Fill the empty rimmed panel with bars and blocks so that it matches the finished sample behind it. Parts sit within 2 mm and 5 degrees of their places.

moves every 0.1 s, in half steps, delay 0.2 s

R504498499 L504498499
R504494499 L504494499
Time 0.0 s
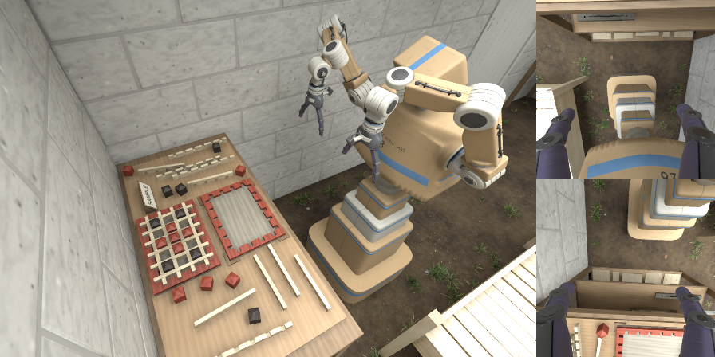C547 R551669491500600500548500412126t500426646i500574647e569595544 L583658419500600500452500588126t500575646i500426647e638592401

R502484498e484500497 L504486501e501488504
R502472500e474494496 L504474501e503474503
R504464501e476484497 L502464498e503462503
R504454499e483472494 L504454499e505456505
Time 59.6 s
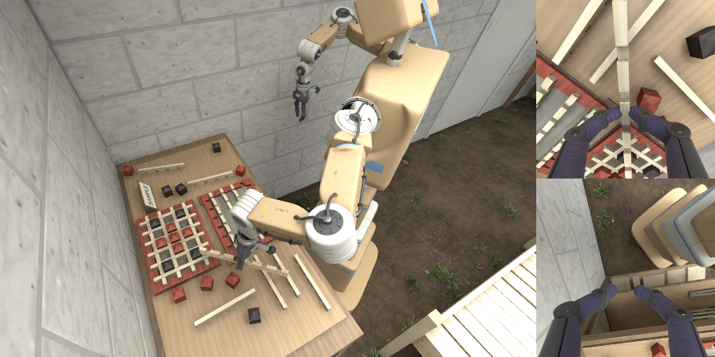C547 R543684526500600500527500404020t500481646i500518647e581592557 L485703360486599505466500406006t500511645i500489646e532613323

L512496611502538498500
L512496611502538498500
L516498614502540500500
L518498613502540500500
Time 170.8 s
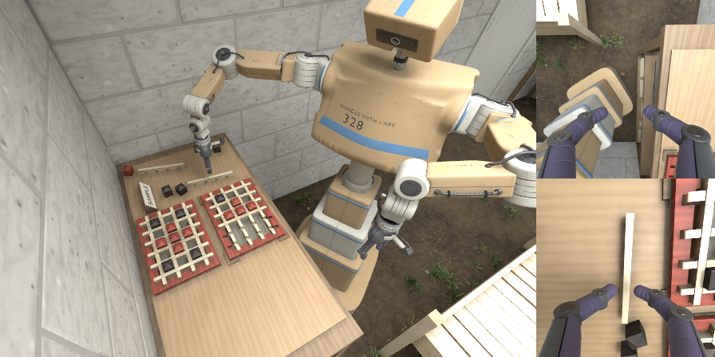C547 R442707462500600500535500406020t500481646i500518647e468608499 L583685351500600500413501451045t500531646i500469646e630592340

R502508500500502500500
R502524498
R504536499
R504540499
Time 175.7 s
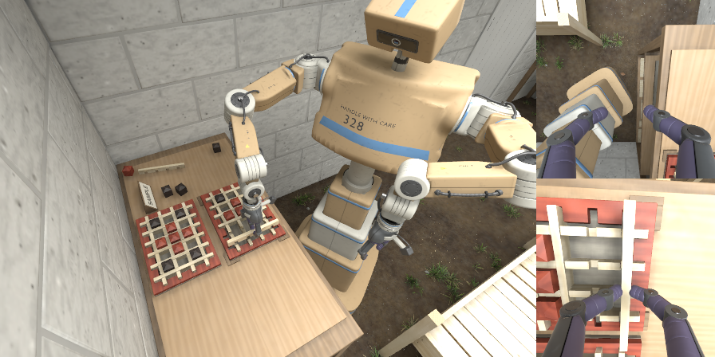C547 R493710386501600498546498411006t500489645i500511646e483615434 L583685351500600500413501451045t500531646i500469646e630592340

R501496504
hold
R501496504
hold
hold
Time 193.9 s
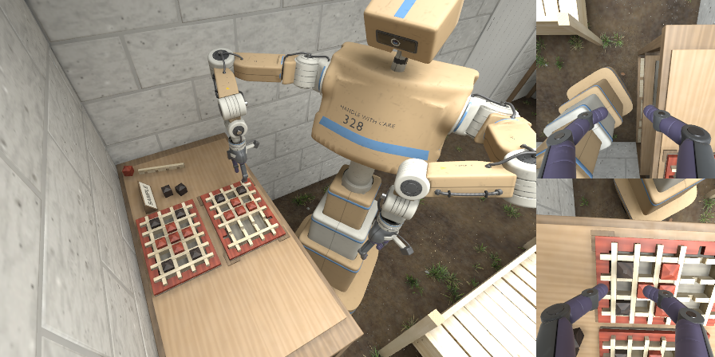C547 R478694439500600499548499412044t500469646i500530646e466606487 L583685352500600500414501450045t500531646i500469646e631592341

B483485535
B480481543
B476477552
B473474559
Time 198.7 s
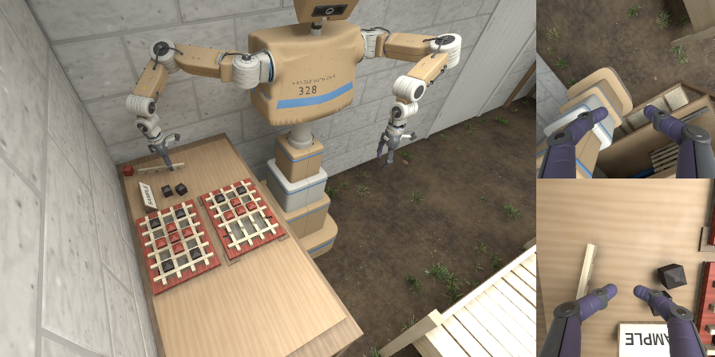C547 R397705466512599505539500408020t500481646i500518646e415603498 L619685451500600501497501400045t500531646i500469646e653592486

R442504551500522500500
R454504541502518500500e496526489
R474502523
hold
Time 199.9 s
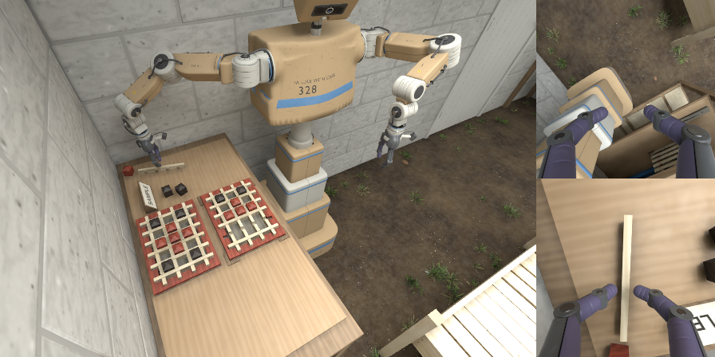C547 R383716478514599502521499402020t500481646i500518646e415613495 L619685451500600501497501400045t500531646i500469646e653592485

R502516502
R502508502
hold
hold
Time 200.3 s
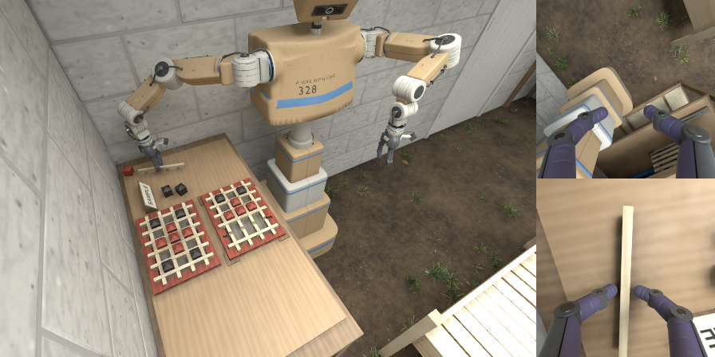C547 R383720478514599503521500402020t500481646i500518646e415617493 L619685451500600501497501400045t500531646i500469646e653592486

hold
Rt500505500i500496500
hold
Rt500505500i500496500
Rt500505500i500496500
Rt500505500i500496500
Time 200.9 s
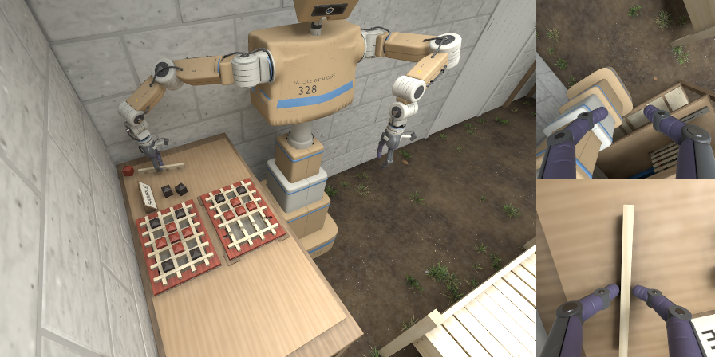C547 R383720478513599502521500402013t500485646i500515646e415617493 L619685451500600501497501400045t500531646i500469646e653592486

Rt500501500i500499500
Rt500507497i500489496
Rt500514493i500479490
Rt500519490i500472485
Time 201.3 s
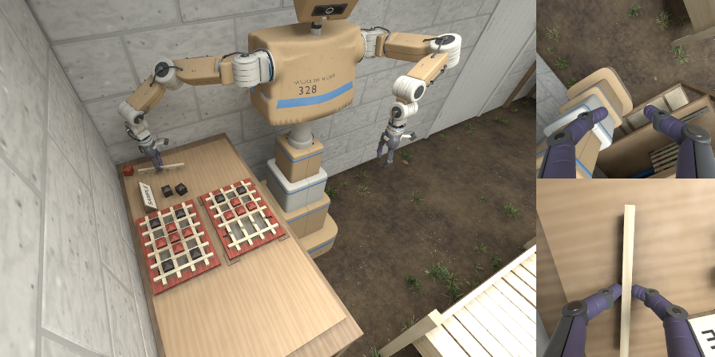C547 R383720478513599502521500402009t500488647i500514647e415617493 L619685451500600501497501400045t500531646i500469646e653592485

hold
R502484502t500519490
R502462502
R506442501t500518491
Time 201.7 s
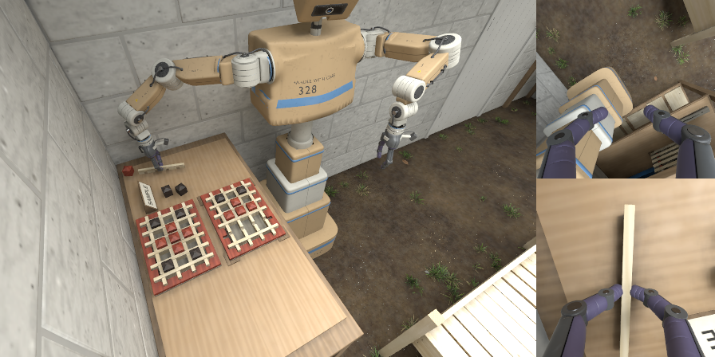C547 R383719477513599502521499402006t500489645i500512646e415616493 L619685451500600501497501400045t500531646i500469646e653592486

R513428495
R533432479500498500500
R561454456500496500500
R580474442498494498500
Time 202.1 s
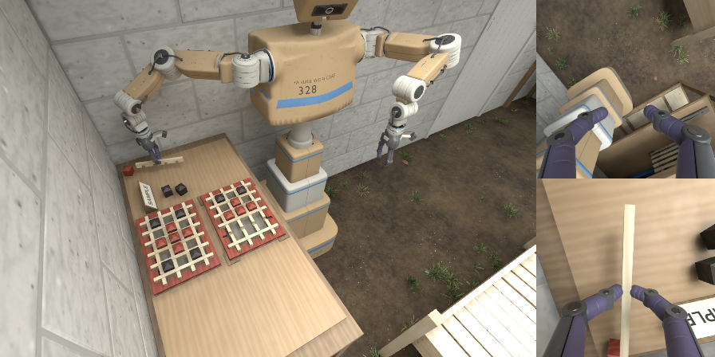C547 R386706475513599503522500402006t500489645i500512646e415606499 L619685451500600501497501400045t500531646i500469646e653592486

R587488437498494498500
R587496437498494498500
R586498437498494500500
R586496435498494498500e490496461
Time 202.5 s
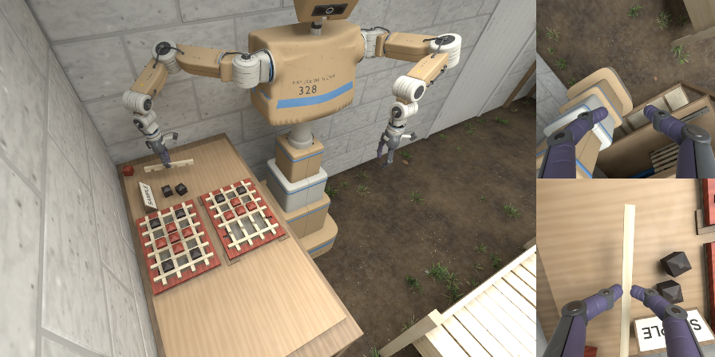C547 R404703461513599503526500404006t500489645i500512646e416605500 L619685451500600501497501400045t500531646i500469646e653592485

R585496439500494498500e491500449
R587498437500494498500
R586498437498494498500
R587496437498494498500
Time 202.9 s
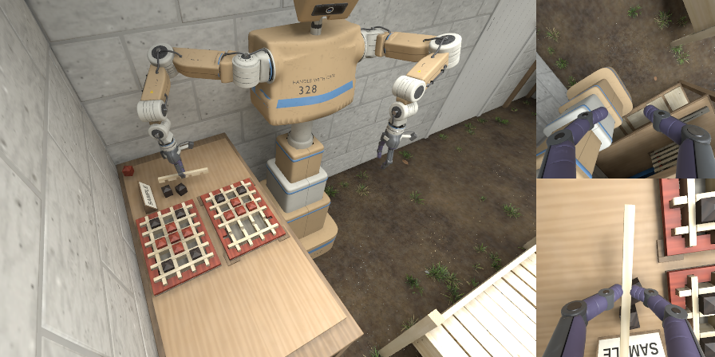C547 R422703447513599504531500405006t500489645i500512646e414606490 L619685451500600501497501400045t500531646i500469646e653592486

R585496439498494500500
R586496437498492500500
R586498437498494498500
R587498437498494498500
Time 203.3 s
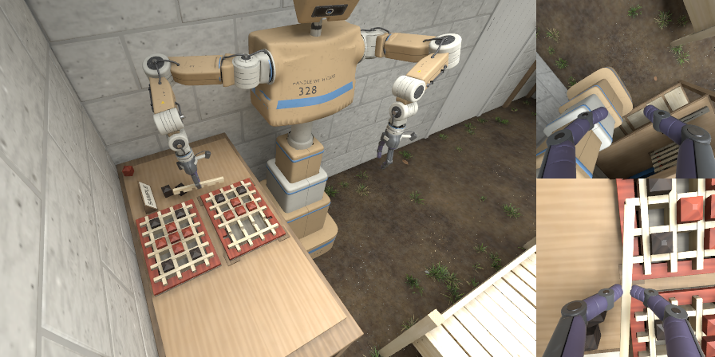C547 R440703433513599504536499407006t500489645i500512646e413608473 L619685451500600501497501400045t500531646i500469646e653592486

R585496439498494500500
R587496437498494500500
R586496437500494500500
R586498437500492500500
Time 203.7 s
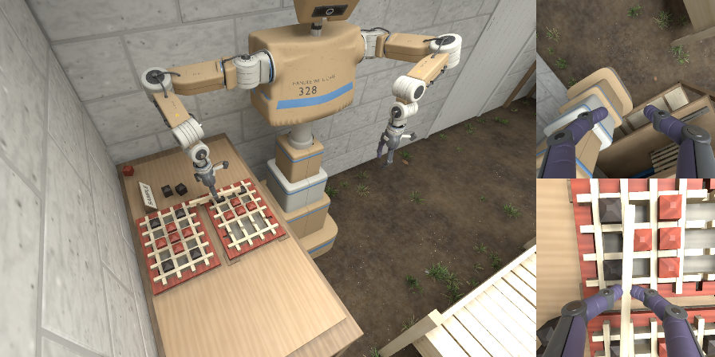C547 R461703416513599504540498408006t500489645i500512646e419610452 L619685451500600501497501400045t500531646i500469646e653592486

R585498439498494500500e561500407
R583504440498494498500e568498413
R576512445498494500500e569500427
R563522456498496500500e565508438
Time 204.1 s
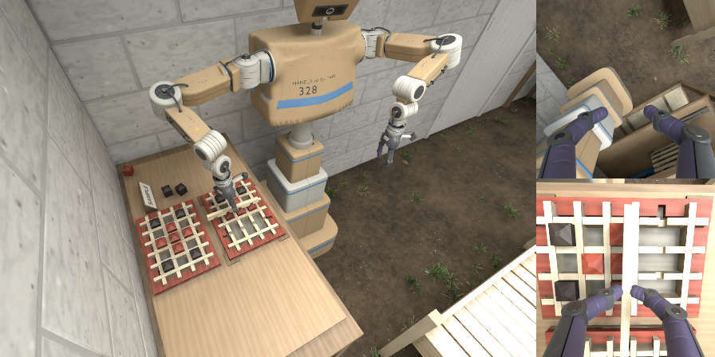C547 R477704404513599505544498410006t500489645i500512646e432610432 L619685451500600500497500400045t500531646i500469646e653592486

R543530473498498500500
R522524484
R509510496
hold
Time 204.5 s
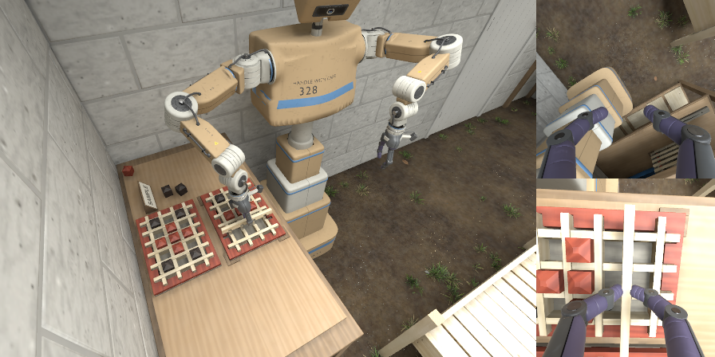C547 R487710396513599505546498411006t500489645i500512646e442612423 L619685451500600501497501400045t500531646i500469646e653592486

hold
hold
R500498502
R499500504498498498500i500472485
R499504506
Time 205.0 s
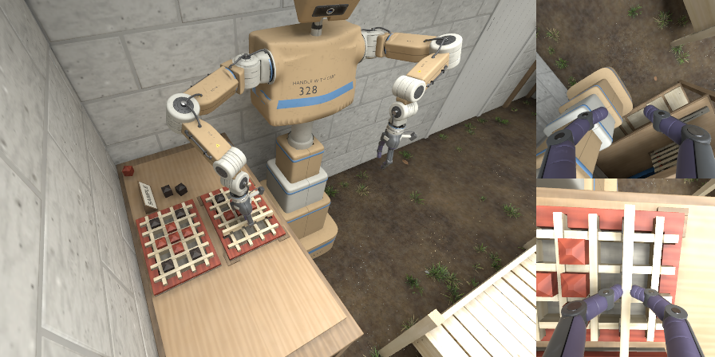C547 R487711396513599504546498411006t500489645i500512646e442612423 L619685451500600501497501400045t500531646i500469646e653592486

R499506506
R499508504
R502508502
R502508502
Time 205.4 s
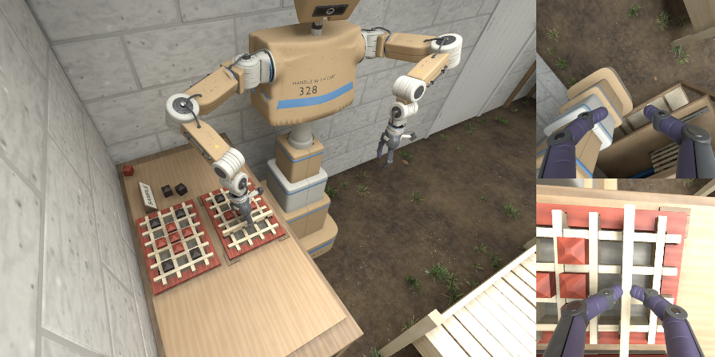C547 R487712397514599504547497412006t500489645i500512646e442613423 L619685451500600501497501400045t500531646i500469646e653592486

R499508504
R499508504
R502508502
R502508502
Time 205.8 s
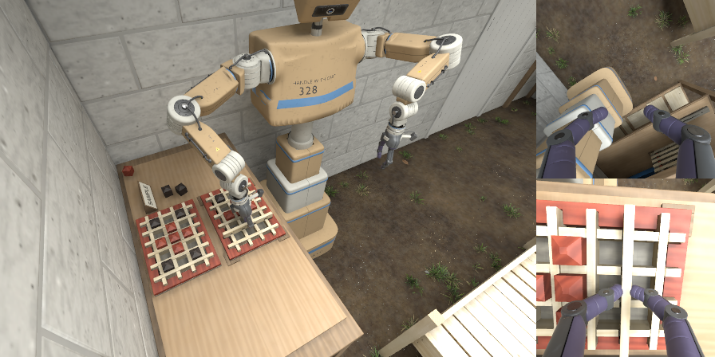C547 R487715397514599504547497412006t500489645i500512646e443614423 L619685451500600501497501400045t500531646i500469646e653592486

R502508502
R500508502
R500506502
hold
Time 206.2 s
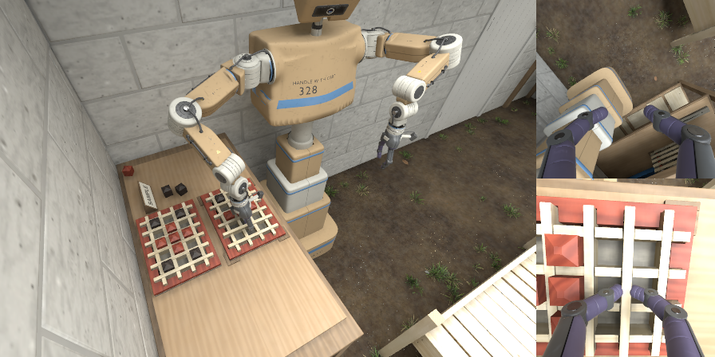C547 R487717397514599504547497412006t500489645i500512646e444615422 L619685451500600501497501400045t500531646i500469646e653592486

hold
hold
Rt500509496i500485493
Rt500499500i500499500
Rt500498500i500502500
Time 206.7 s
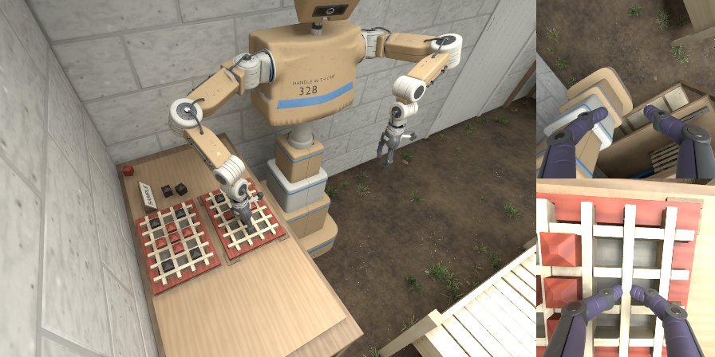C547 R487718397514599504547497412006t500489645i500512646e444616422 L619685451500600501497501400045t500531646i500469646e653592486

Rt500497500i500504500
R501496504t500490500i500510500
Rt500481500i500519500
Rt500485500i500515500
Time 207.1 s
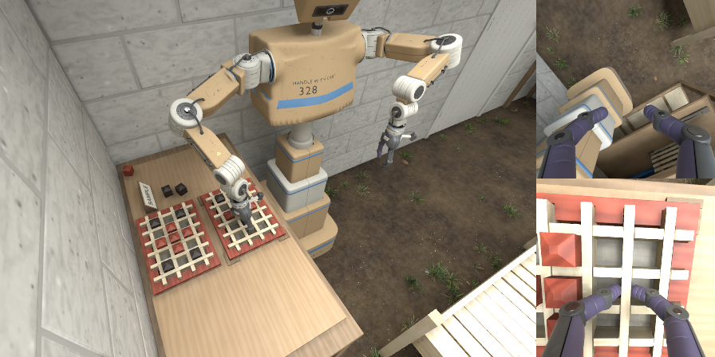C547 R487718396514599504547497412012t500486646i500515646e444616422 L619685451500600501497501400045t500531646i500469646e653592486

Ri500509500
hold
hold
hold
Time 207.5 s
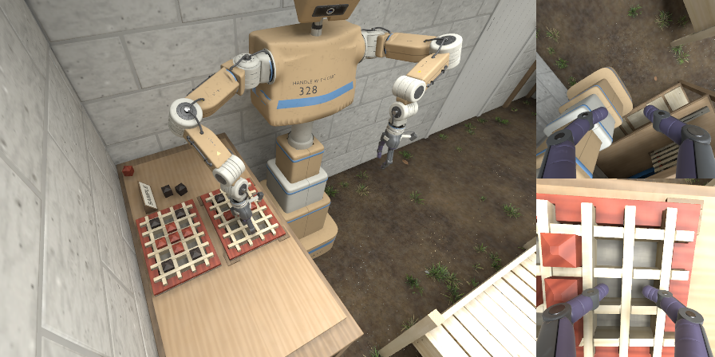C547 R487718397514599504547497412044t500470646i500530646e444616422 L619685451500600501497501400045t500531646i500469646e653592486

R502496502
R502484502
R502464502
R492448508
R475438519500498500500
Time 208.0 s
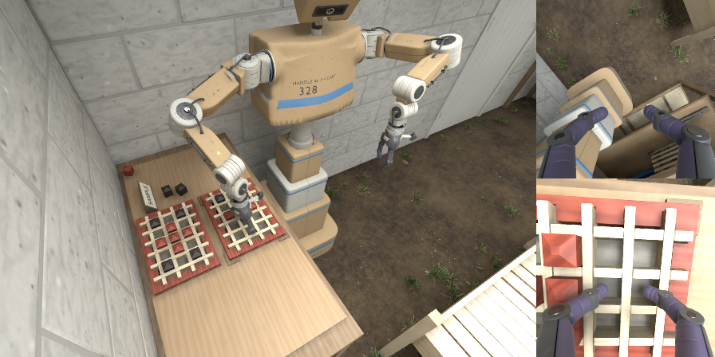C547 R487716397514599504547497412044t500469646i500530646e443614423 L619685451500600501497501400045t500531646i500469646e653592486

R454448533500494502500
R430464546499490504500
R418482556499490506500
R416492557499490506500
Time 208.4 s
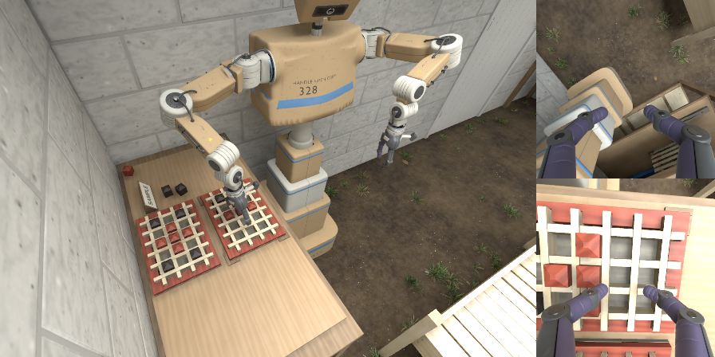C547 R479705401513599503549496413045t500469646i500530646e432610432 L619685451500600501497501400045t500531646i500469646e653592486

R411496560501488506500
R413496559499488506500
R413498559499488506500
R413498559499490506500e468500581
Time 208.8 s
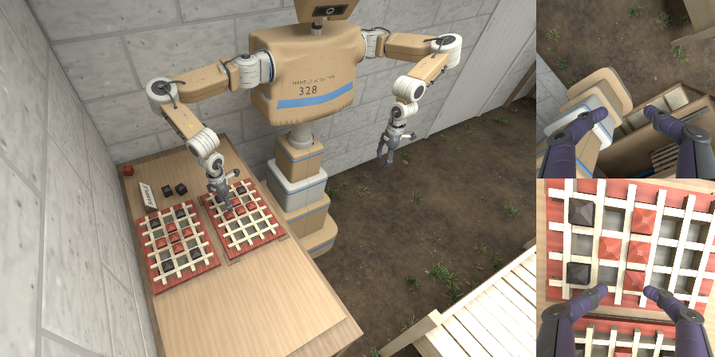C547 R461704414509600503556498417045t500469646i500530646e421610449 L619685451500600501497501400045t500531646i500469646e653592486

R413496559499490504500e471500584
R413498559499488504500e478500583
R413498559499488506500e486498583
R413498559497488505500 L502498502
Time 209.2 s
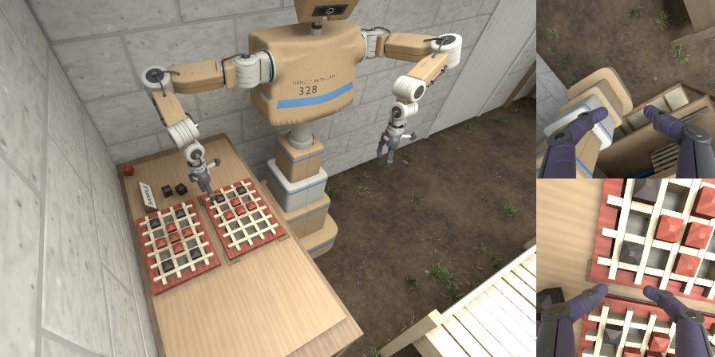C547 R442704426506600503563498422045t500469646i500530646e414610468 L619685451500600501497501400045t500531646i500469646e653592486

R418500556497490505500
R421502554497490505500
R433506545497490503500
R447512537499492504500
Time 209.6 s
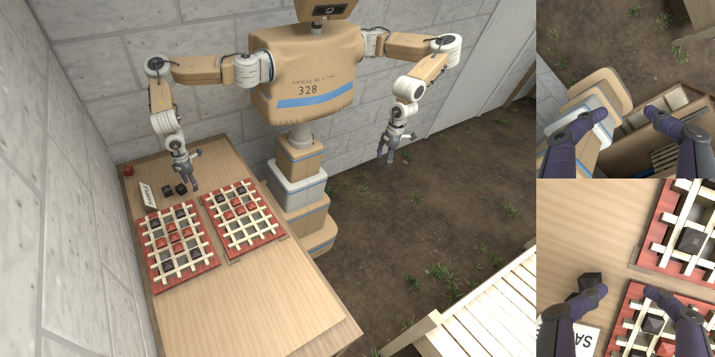C547 R423705438502600501569499428045t500469646i500530646e413607484 L619685451500600501497501400045t500531646i500469646e653592486

R468510524
R487502512
hold
R502498502
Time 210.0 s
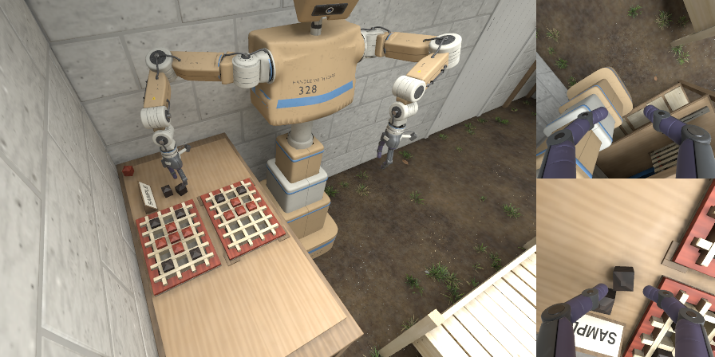C547 R413707444501600501572500431045t500469646i500530646e413606489 L619685451500600501497501400045t500531646i500469646e653592485

hold
R500502500
R500510500498500502500
R500520500e499520496
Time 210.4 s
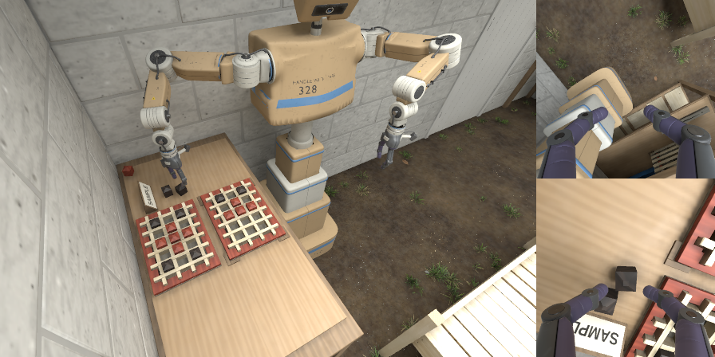C547 R413708444500600501572500431045t500469646i500530646e413607488 L619685451500600501497501400045t500531646i500469646e653592485

R500530500
R500530500
R500522500
R502516502
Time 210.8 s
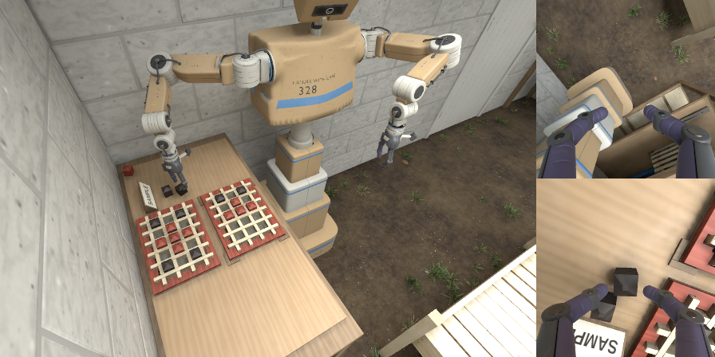C547 R413714444500600500572500431045t500469646i500530646e413610487 L619685451500600501497501400045t500531646i500469646e653592486

R502508502
hold
R502498502
hold
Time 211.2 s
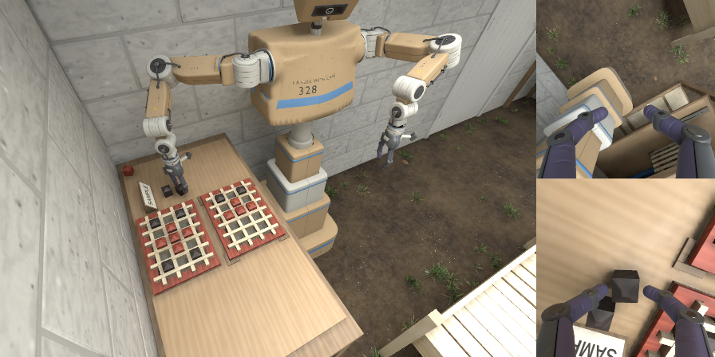C547 R413717444500600500572500431045t500469646i500530646e413612486 L619685451500600501497501400045t500531646i500469646e653592486

hold
Rt500505500i500495500
hold
Rt500505500
Rt500505500i500495500
Rt500505500i500496500
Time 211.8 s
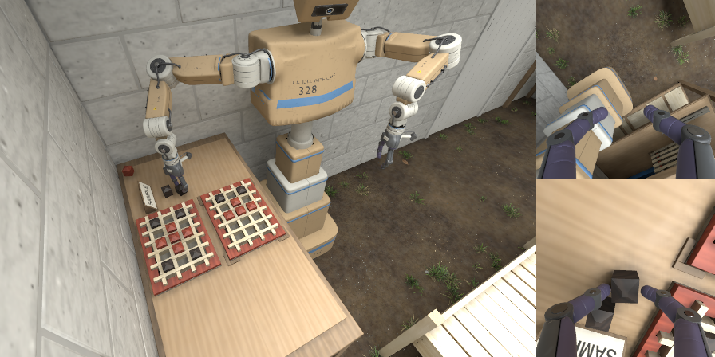C547 R413717444500600500572500431036t500474646i500526646e413612486 L619685451500600501497501400045t500531646i500469646e653592486

Rt500505500i500495500
Rt500504499i500494499
Rt500511496i500483494
Rt500518493i500473489
Rt500519492i500471487
R502492502t500520492i500471488
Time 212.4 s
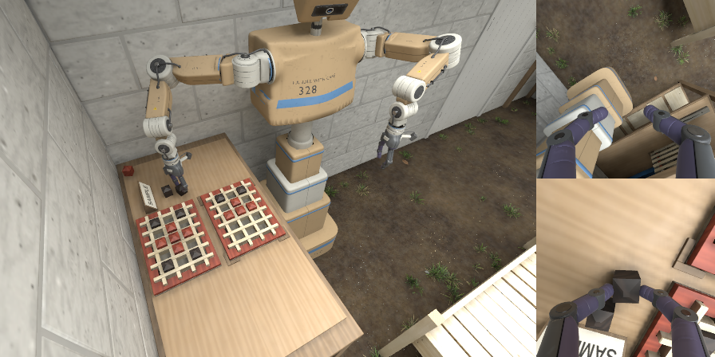C547 R413717444500600500572500431029t500478646i500523646e413612486 L619685451500600501497501400045t500531646i500469646e653592486

R502472502
R502452502t500519493
R509432498
R521426486500502500500
